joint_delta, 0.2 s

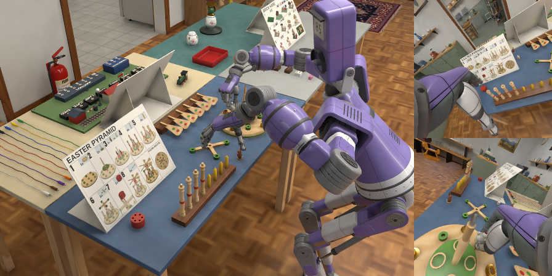R joints 104 60 -71 82 116 -69 -43, 542 -254 107, -16 13 -98, 48 88 4, 9, tips 16 29 124, 16 61 126, 6 45 62, -10 43 56. L joints 54 104 11 120 99 -79 32, 419 353 341, 0 0 -100, -100 0 0, 96, tips 15 12 123, 21 -106 124, 4 -106 125, -13 -107 122. Torso joints 332. Base. Camera 149 1447 1167, 23 -78 -58, -96 -29 0

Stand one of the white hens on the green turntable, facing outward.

R501478495403541389328491t501509498i501492498m500500500r500500500 L499501501499501500500500 B500500500
